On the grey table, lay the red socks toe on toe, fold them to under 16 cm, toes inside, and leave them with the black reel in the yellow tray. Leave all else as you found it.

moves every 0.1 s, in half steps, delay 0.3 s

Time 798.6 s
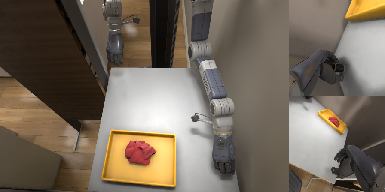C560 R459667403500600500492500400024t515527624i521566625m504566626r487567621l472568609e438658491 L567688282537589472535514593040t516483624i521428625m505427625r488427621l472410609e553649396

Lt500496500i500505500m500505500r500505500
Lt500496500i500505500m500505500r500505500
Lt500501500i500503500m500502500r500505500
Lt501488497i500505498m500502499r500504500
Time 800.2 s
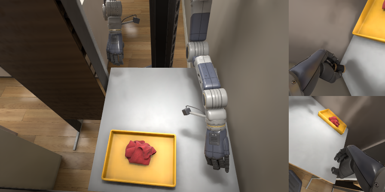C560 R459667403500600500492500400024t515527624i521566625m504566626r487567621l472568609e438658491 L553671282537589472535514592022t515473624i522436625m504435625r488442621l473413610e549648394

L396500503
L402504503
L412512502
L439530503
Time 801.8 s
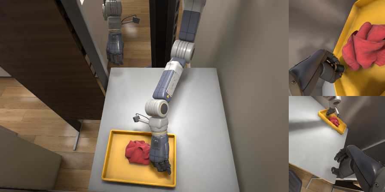C560 R459667403500600500492500400024t515527624i521566625m504566626r487567621l472568609e438658491 L508687282537589472535514593022t515473624i522436625m503436625r488442621l472412610e533643390

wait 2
L501496502t502482495i499512496m501506498
Lt500498500i500501500m500501500
L501496502t500501500i500499500m500499500r500498500l500499500
L501492502t500502500i500497500m500497500r500497500l500497499
L501480504t500502500i500496500m500496500r500495500l500496499
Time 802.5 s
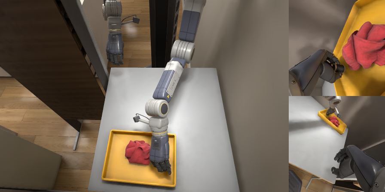C560 R459667403500600500492500400024t515527624i521566625m504566626r487567621l472568609e438658491 L508687282537589472535514593023t516473624i522436625m503436625r488442621l472412610e533643390

L502468506t500506500i500492500m500492500r500492500l500495498
L504450510t500511500i500487500m500488500r500481500l500491496
L507436515t500509500i500490500l500492497
L517436525t500505500i499494500l500494497
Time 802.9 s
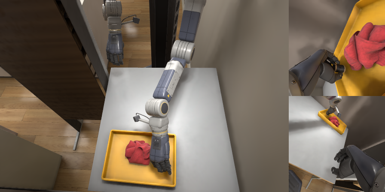C560 R459667403500600500492500400024t515527624i521566625m504566626r487567621l472568609e438658491 L508685282537589472535514593028t515476624i522433626m504433625r488439621l472410609e533643390

L526442539l500499499
L537450555l500502501
L550460570
L554466575l500505502
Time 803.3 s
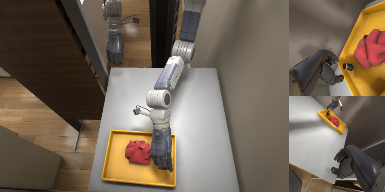C560 R459667403500600500492500400024t515527624i521566625m504566626r487567621l472568609e438658491 L510672285537589472535514592050t515486624i522421626m503421625r488421622l472403606e534645392

L550470570l500507503
L539478554l500507502
L525486534l500506501
L512494516l500506500
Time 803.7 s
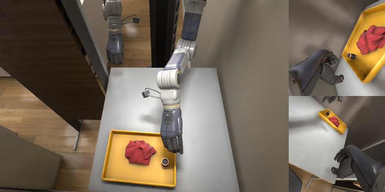C560 R459667403500600500492500400024t515527624i521566625m504566626r487567621l472568609e438658491 L520663299536589472535515592050t515486624i521421626m503421625r488420621l472405607e539652402

Ll500506500
Ll500504500
hold
hold
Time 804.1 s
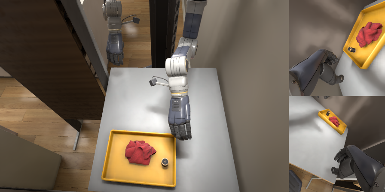C560 R459667403500600500492500400024t515527624i521566625m504566626r487567621l472568609e438658491 L526659307537589472535514592050t515486624i521421626m503421625r488420621l472414609e542655408

hold
hold
hold
hold
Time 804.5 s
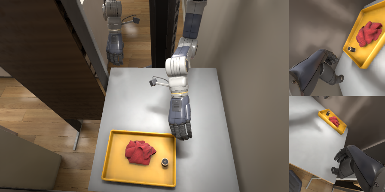C560 R459667403500600500492500400024t515527624i521566625m504566626r487567621l472568609e438658491 L526659307537589472535514593050t515486624i521421626m503421625r488420621l472418609e542655408

hold
hold
hold
hold
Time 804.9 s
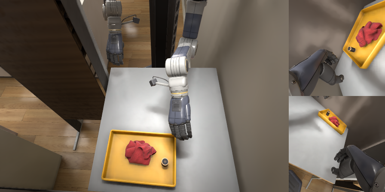C560 R459667403500600500492500400024t515527624i521566625m504566626r487567621l472568609e438658491 L526659307537589472535514593050t515486624i521421626m503421625r488420621l472418609e542655408

done
